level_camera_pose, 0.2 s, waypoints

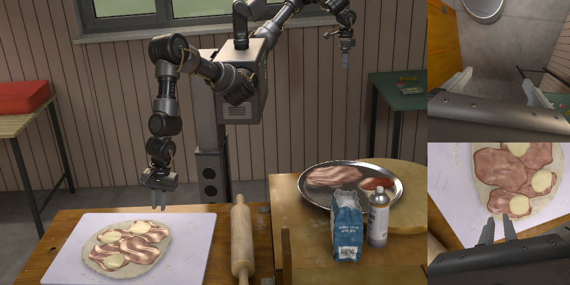R -258 850 1339, -16 99 -5, -96 -15 23, 19. L 550 670 2164, 0 100 0, 20 0 98, 110. Base. Camera 978, -4 43 90, 100 9 0
R435712585484599495404485523019 L637668791500600500520500598110 B500500500

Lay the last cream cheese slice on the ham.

R470702573499600500400499506018 L638668791
